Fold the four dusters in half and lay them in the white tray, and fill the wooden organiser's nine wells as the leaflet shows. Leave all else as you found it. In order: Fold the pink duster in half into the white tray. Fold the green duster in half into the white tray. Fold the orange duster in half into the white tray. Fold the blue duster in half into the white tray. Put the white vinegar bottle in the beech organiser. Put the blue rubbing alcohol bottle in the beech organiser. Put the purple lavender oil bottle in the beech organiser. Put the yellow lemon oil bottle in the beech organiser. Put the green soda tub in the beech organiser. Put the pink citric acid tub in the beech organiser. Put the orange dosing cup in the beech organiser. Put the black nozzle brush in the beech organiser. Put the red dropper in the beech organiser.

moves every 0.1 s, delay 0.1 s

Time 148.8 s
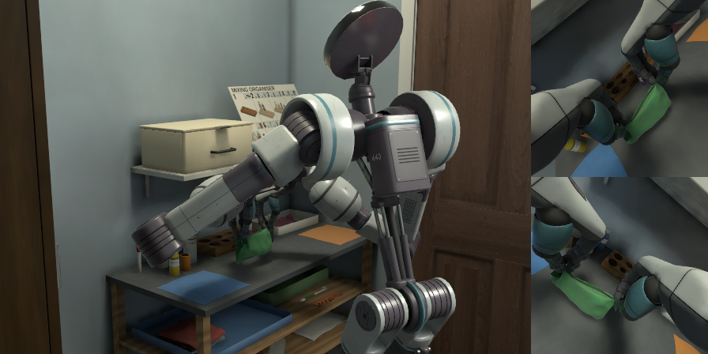C511 R504652781500600500417500556000t521551651i529569654m506567653e620660757 L480652756500600500549500413000t520456653i529440654m506443652e430622638

hold
hold
hold
hold
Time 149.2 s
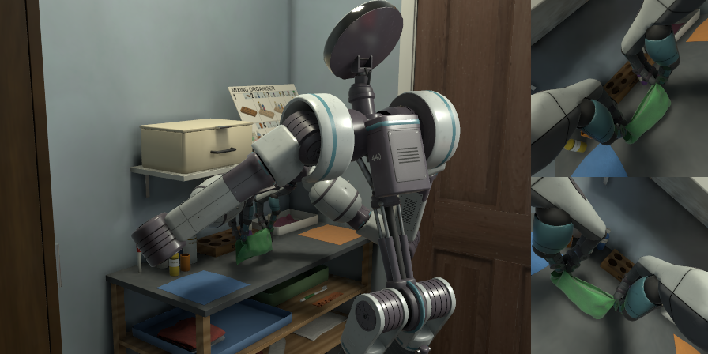C511 R504652782500600500417500556000t521551651i529569654m506567653e620660757 L480652756500600500549500413000t520456653i529440654m506443652e430622638

hold
hold
hold
hold
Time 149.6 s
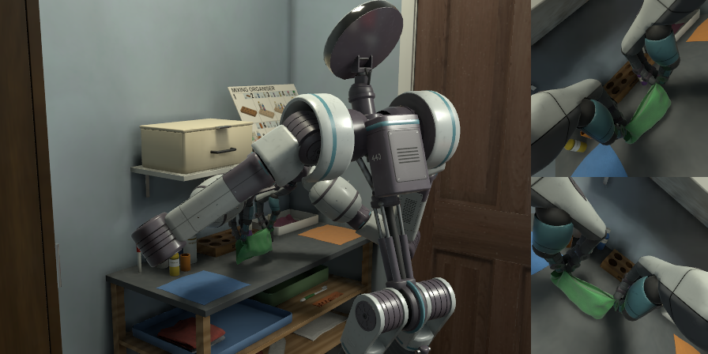C511 R504652782500600500417500556000t521551651i529569654m506567653e620660757 L480652756500600500549500413000t520456653i529440654m506443652e430622638

R502500502 L502500502500501500500
R511500513500501500500 L511500513500502501500
R520499525500502500500 L521500525501502502500e511518535
R525499532500502500500 L527499532502502503500
R526499533500502500500 L527499533502502503500
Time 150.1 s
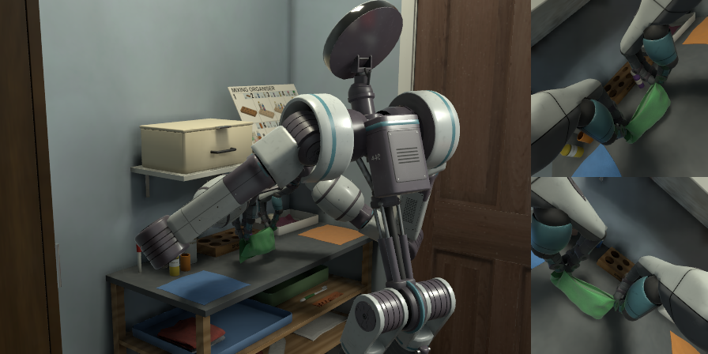C511 R508652786500600500418500557000t521551651i529569654m506567653e624659758 L484652761499600501547501412000t520456653i529440654m506443652e432626645

R526499532500502501500 L526500532502502503500
R525499531500503501500 L526499531503503503500
R525499531500503500500 L526499530503503503500e517511538
R525499532 L526499531502502503500e517509538
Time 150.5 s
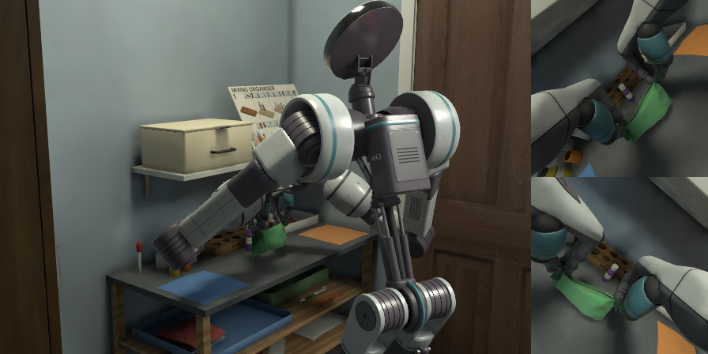C511 R519652800500600500420500560000t521551651i529569654m506567653e634656761 L495652775494600504544506410000t520456653i529440654m506443652e440634663

R526500533500502500500 L526500532502502502500e519508537
R525500532501503500500 L526500532502503502500e519507535
R523500532501506501500 L523500533503504503500e517504533
R520500534501508502500 L521501534503505504500e516502532
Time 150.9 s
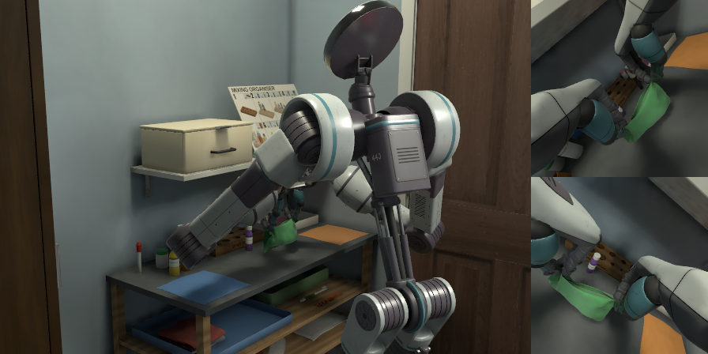C511 R529652814500600500422500563000t521551651i529569654m506567653e642653764 L506651789491599507540510409000t520456653i529440654m506443652e448637679

R519501535502509503500 L519501535502505504500e516500531
R519501536502509502500 L520502535502505503500e516499530
R519501536502509502500 L520501536503505503500e515497529
R519501535502509502500 L520502535503506504500
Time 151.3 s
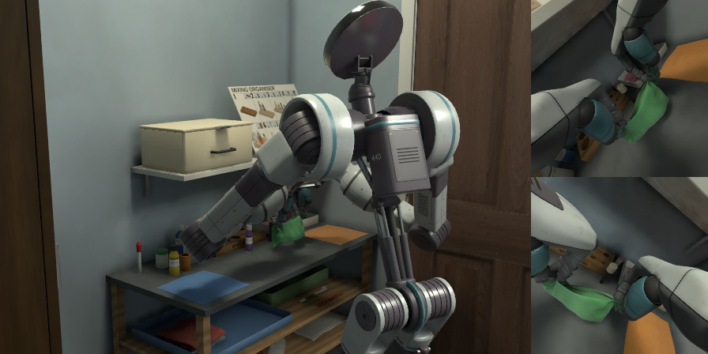C511 R537652829497600502430496572000t521551651i529569654m506567653e647652764 L514652804486598510533514407000t520456653i529440654m506443652e455637693

R519501535502509503500 L519501535503506504500
R518501535502509503500 L518501535502505503500
R515501537502511503500 L515501537502504503500
R511501540502512504500 L511501540503503503500e515492526
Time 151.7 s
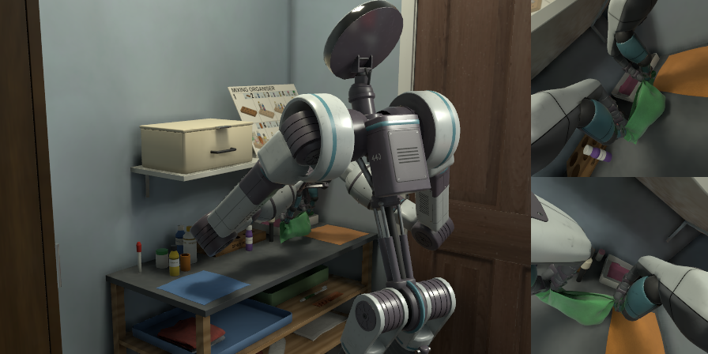C511 R545653844493600504440493580000t521551651i529569654m506567653e650650765 L522652819481597514525518405000t520456653i529440654m506443652e462636705

R509501541502513504500 L509502541503502503500e515491526
R508501540502513504500 L509502541503501503500e517491525
R508501540502514504500 L509502541503501503500e518492524
R508501538502513504500 L508501538503502503500e516492522
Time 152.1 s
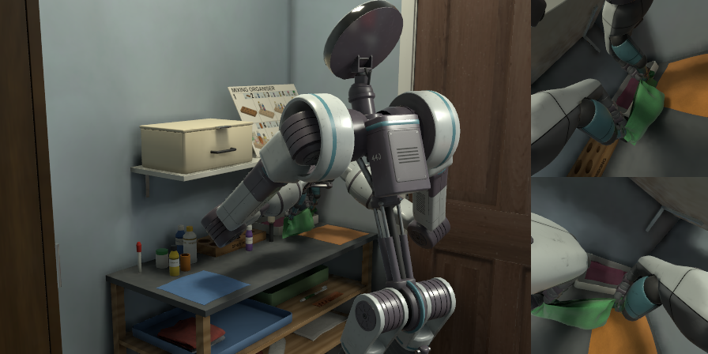C511 R549653861489599508457488589000t521551651i529569654m506567653e646650767 L526653836477596517521522405000t520456653i529440654m506443652e469632717

R505501523502508502500 L505502524e510496513
R501500508 Le503499503
hold
hold
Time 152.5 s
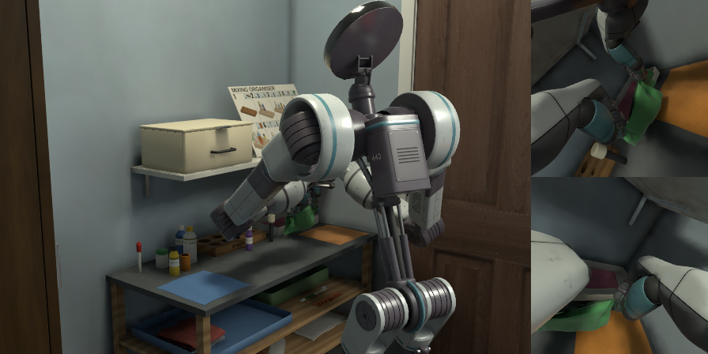C511 R551654872487599510468486594000t521551651i529569654m506567653e642650769 L529653847474595519519525405000t520456653i529440654m506443652e474630724

L500500499501500500500
R500500501
R500500502
R500499502
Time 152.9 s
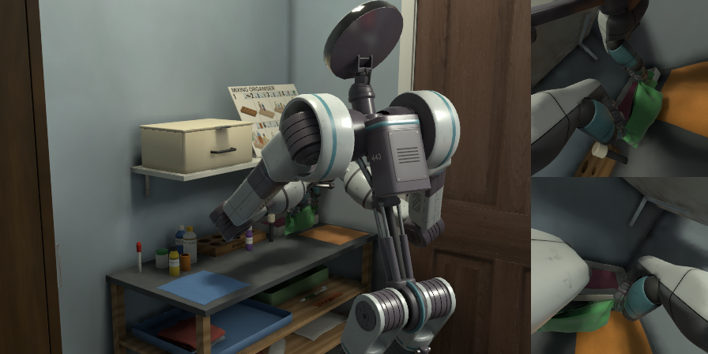C511 R551653872487598511468485594000t521551651i529569654m506567653e642650769 L528653847474594521519526405000t520456653i529440654m506443652e474630723

L499500500
hold
hold
hold
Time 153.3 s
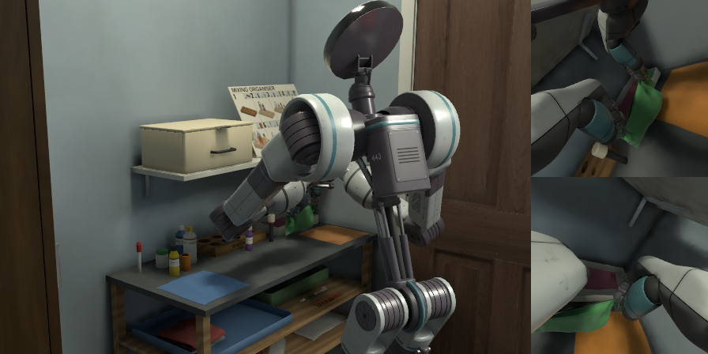C511 R551653872487598511468485594000t521551651i529569654m506567653e642650769 L528653847474594521519526405000t520456653i529440654m506443652e474630723

hold
hold
R499501506500501501500 L499502506
R498503513 L498503513501500501500
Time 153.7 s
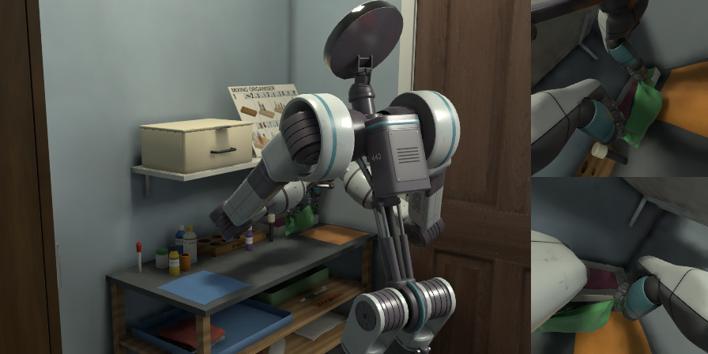C511 R551653872487598511468485594000t521551651i529569654m506567653e642650769 L528653847474594521519526405000t520456653i529440654m506443652e474630723

R497505517501501502500 L498504517502500502500
R497505517 L498505517502500502500
R497504516 L498505517502500502500
R497502516501501501500 L497503516502500502500
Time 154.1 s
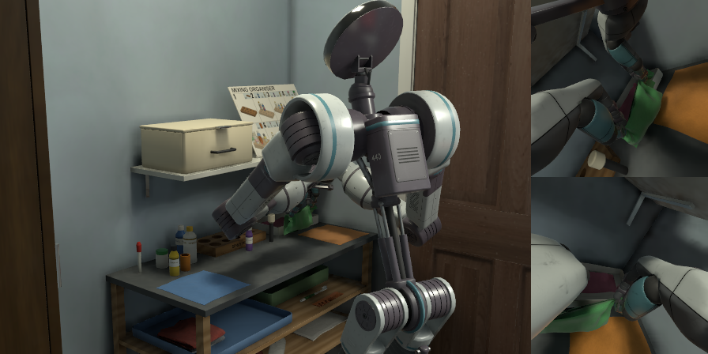C511 R550655878485598512470484594000t521551651i529569654m506567653e639649771 L527655853472594522518528406000t520456653i529440654m506443652e476629726

R495504515502501502500 L496504515502500502500e503494507
R493505516502500502500 L494505516502500502500
R492505516502500502500 L492505517502500502500
R492505516502500502500 L492506516
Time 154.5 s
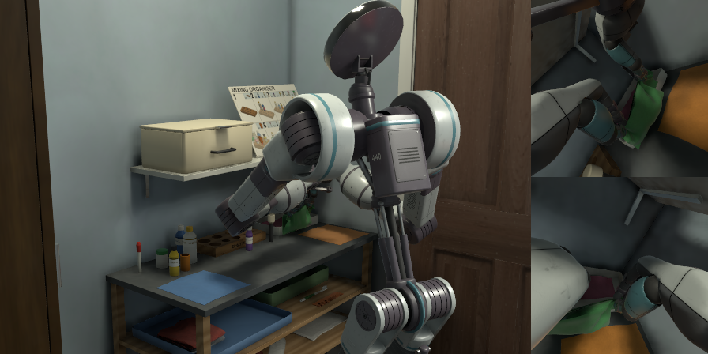C511 R548656885483598514471482594000t521551651i529569654m506567653e636647773 L525656860469592524518530406000t520456653i529440654m506443652e478627729

R492505516502500502500 L492505516502500502500
R492504516502500502500 L492505516
R491506516 L491507516
R490509516501499500500 L489509516500500499500
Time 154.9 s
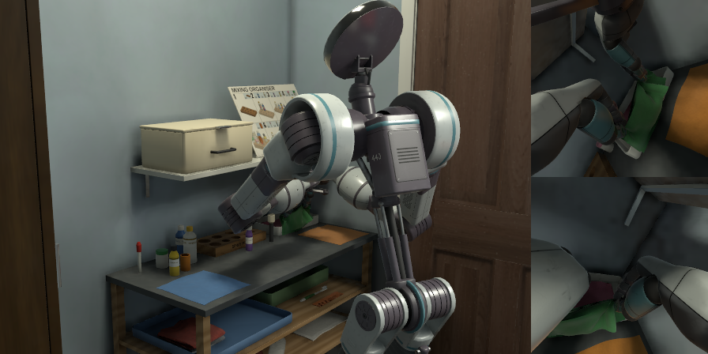C511 R544658892480597516471479593000t521551651i529569654m506567653e632646775 L522658867467591526517533407000t520456653i529440654m506443652e481626731

R489510516500498499500 L489510516499500498500e503494507
R489510516 L489510516499499498500e503493508
R489510516500499500500 L489510516499499498500
R489510516500498499500 L490510516499500497500
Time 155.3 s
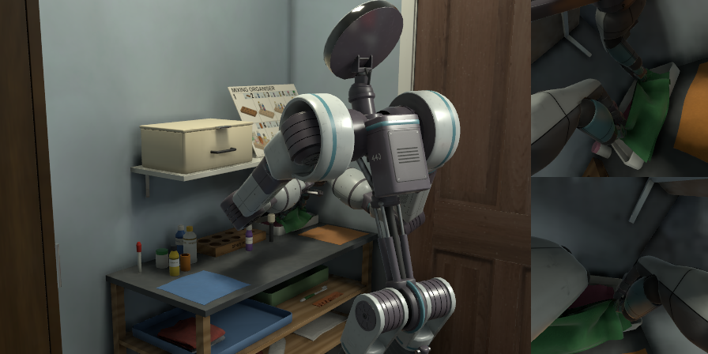C511 R540662899481597515469479593000t521551651i529569654m506567653e626643779 L517662874469592524518531407000t520456653i529440654m506443652e482623734

R489510515500497498500 L489510515499499497500
R488510513500496497500 L488511513498498496500
R488513512499496497500 L488513512498498496500
R488512513499495497500 L488512513498498496500
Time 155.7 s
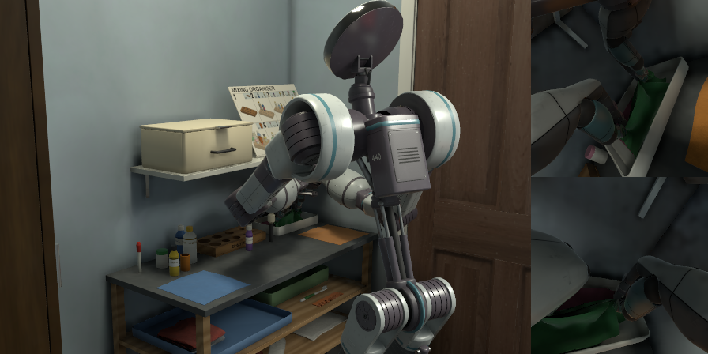C511 R535667905483598514465481592000t521551651i529569654m506567653e620639784 L513667880473594521521528406000t520456653i529440654m506443652e486622738

R488514513499494497500 L487514513497498494500
R487514512499494496500 L487514513496498493500
R491509507499496497500 L491510508
R497502503
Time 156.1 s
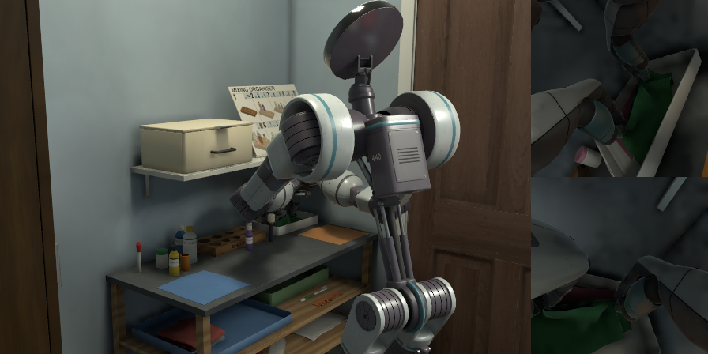C511 R530673910487599510457485589000t521551651i529569654m506567653e614633789 L507673886480597516526521406000t520456653i529440654m506443652e490619741

L500500499500500500500
hold
hold
hold
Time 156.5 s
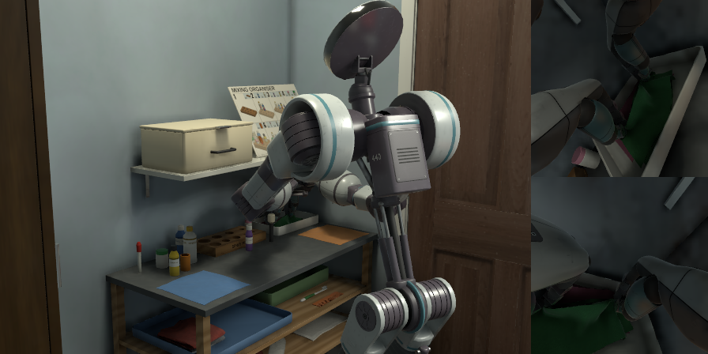C511 R529674911488599510455485588000t521551651i529569654m506567653e612632790 L507674886481597515527520406000t520456653i529440654m506443652e491618742

hold
R499501500 L500500501
R499501499 L500500501
hold
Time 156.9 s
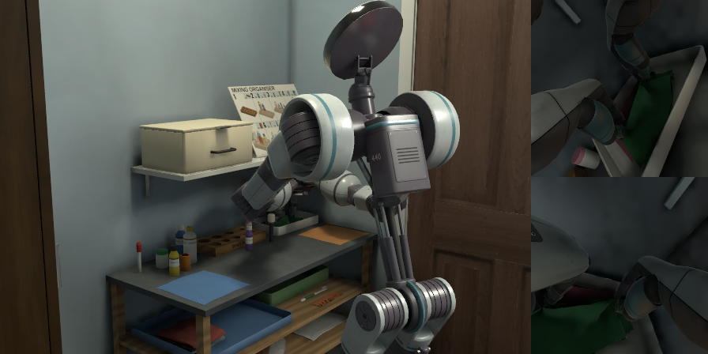C511 R529674911488599510455485588000t521551651i529569654m506567653e612632790 L506674886481597515527520406000t520456653i529440654m506443652e491618742

hold
hold
R498504502 L497504501e498495502
R497506504 L495507502e497493503
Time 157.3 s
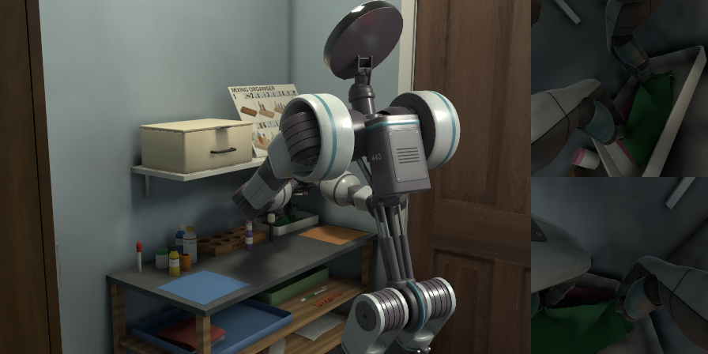C511 R529674911488599510455485588000t521551651i529569654m506567653e612632790 L507674886481597515527520406000t520456653i529440654m506443652e491618742

R497505504
L498503501
R499500500
hold
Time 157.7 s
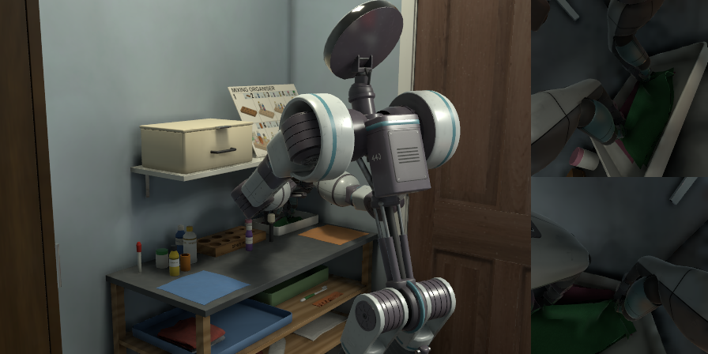C511 R528676912488599510455486588000t521551651i529569654m506567653e611631790 L505676887481597515527520406000t520456653i529440654m506443652e490616743

hold
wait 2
Rt501504499i500495498m500501500 Lt502488497i500506498m500499501
Rt501497501i500501500m500505501 Lt502496498i500496500m500490501
Rt500489502i500508501m500510502 Lt501504500i500485501m500486501
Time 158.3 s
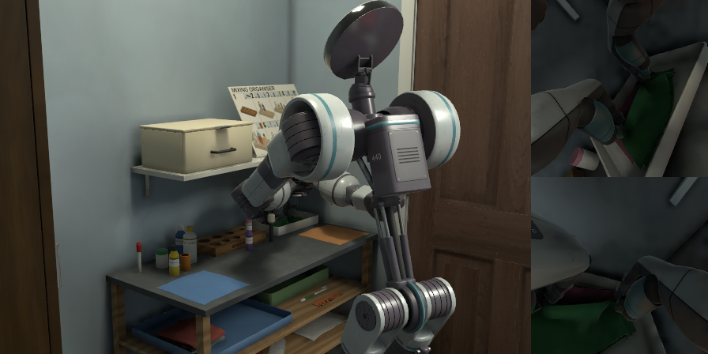C511 R528676912488599510455485588000t521551651i529569654m506567653e611631790 L505676887481597515527520406000t520455653i530439654m506442653e490616743

Rt500486502i500510501m500511501 Lt501508500i500482501m500482501
Lt501509501i501482500m500487501
Lt501509501i500492499
Lt501508501
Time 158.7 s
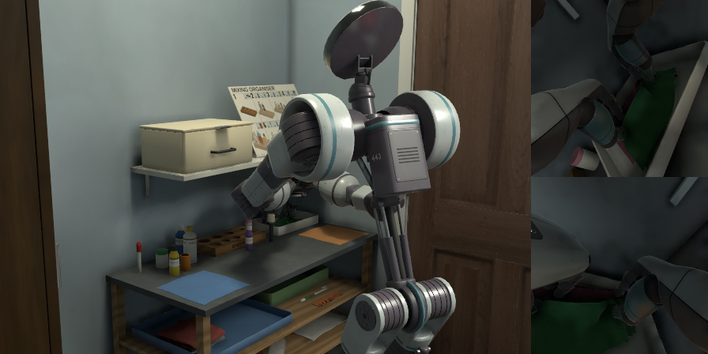C511 R528676912488599510455485588021t521538653i529578654m506579654e611631790 L505676887481597515527520406018t521460652i530421655m506422654e490616743

hold
Lt501507501
hold
Lt501506502
Lt501506502
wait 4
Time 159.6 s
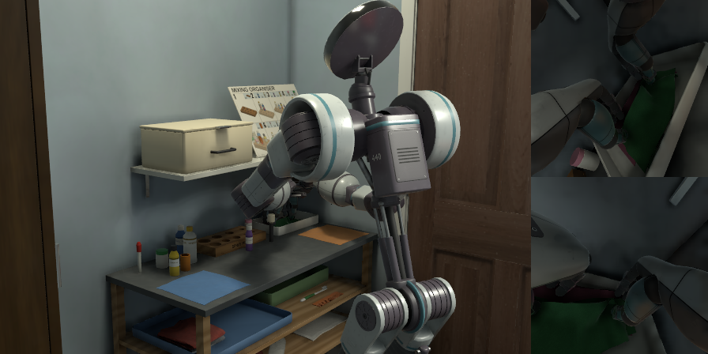C511 R528676912488599510455485588022t521537653i530579655m506579654e611631790 L505675887481597515527520406022t521463653i529421654m506421654e490616743

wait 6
R501492500501501502500t500497500i500503500m500503500 L501495499502500502500t501509501i500497500m500496500
R503485498502502504500 L503488497504500505500
R507480494503503505500 L506482493506500507500t501507501
R510480489503504505500 L509480488507500508500t500499500
